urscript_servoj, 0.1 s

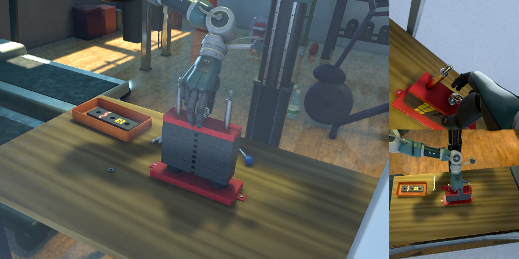R joints 73 39 -106 118 25 -73 94, 477 -48 1004, 1 -1 -100, 100 3 1, 65, tips 15 6 125, 24 86 125, 6 87 125, -10 40 65, -22 39 57. Torso joints 884. Base. Camera 1184 241 1395, -80 -35 -49, -44 90 7
servoj([1.2662, 0.6784, -1.8455, 2.0586, 0.4427, -1.2821, 1.6471])
rq_move(82)
set_thumb([0.015, 0.006, 0.125])
set_index([0.024, 0.086, 0.125])
set_middle([0.006, 0.087, 0.125])
set_ring([-0.010, 0.040, 0.065])
set_little([-0.022, 0.039, 0.057])
set_torso([0.884])
set_base([0.000, 0.000, 0.0000])

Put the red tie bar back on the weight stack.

servoj([1.3484, 0.6962, -1.8220, 2.1244, 0.5359, -1.3285, 1.6279])
rq_move(81)
set_thumb([0.015, 0.006, 0.124])
set_ring([-0.010, 0.041, 0.065])
set_little([-0.022, 0.039, 0.059])
set_torso([0.883])
set_base([0.000, 0.000, -0.0001])
